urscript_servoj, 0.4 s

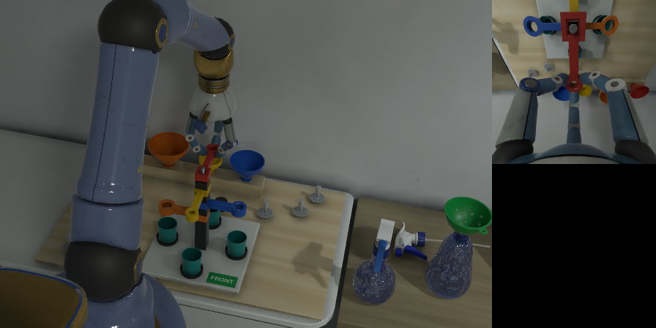R joints -4 25 -12 100 5 54 -69, 522 -42 225, 1 -1 -100, 50 86 -1, 20, tips 0 -18 145, 16 9 146, -16 9 145. Torso joints 589. Base. Camera -650 -339 1140, 77 15 -62, 23 -97 5
servoj([-0.0740, 0.4372, -0.2018, 1.7501, 0.0900, 0.9500, -1.2035])
rq_move(218)
set_thumb([0.000, -0.018, 0.145])
set_index([0.016, 0.009, 0.146])
set_middle([-0.016, 0.009, 0.145])
set_torso([0.589])
set_base([0.000, 0.000, 0.0000])

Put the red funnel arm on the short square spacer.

servoj([-0.0723, 0.4321, -0.1990, 1.7756, 0.0945, 0.9102, -1.2072])
rq_move(245)
set_thumb([0.000, 0.000, 0.135])
set_index([-0.008, -0.005, 0.129])
set_middle([0.008, -0.004, 0.131])
